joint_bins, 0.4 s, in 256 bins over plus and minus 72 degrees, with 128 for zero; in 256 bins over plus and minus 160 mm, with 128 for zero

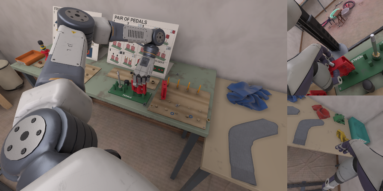R joints 62 101 -42 120 -89 71 -156, 425 -441 254, 0 0 -100, 100 0 0, 96, tips 15 -12 123, 21 106 124, 4 106 125, -13 107 122, -28 104 102. L joints 109 60 -128 76 125 -106 -145, 439 452 82, -6 3 -100, 91 40 -4, 9, tips 18 -30 107, 18 -62 108, 7 -45 63, -10 -42 56, -22 -41 51. Torso joints 678. Base. Head 47 46. Camera 104 59 535, 47 51 -72, 74 -68 0

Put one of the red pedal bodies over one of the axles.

128 128 128 128 128 128 128 255 128 128 128 128 128 128 128 128 128 128 128 128 128 128 128 128 128 128 128 128 128 128 38 128 136 130 127 119 130 128 128 128 128 128 128 128 128 128 128 128 128 128 128 128
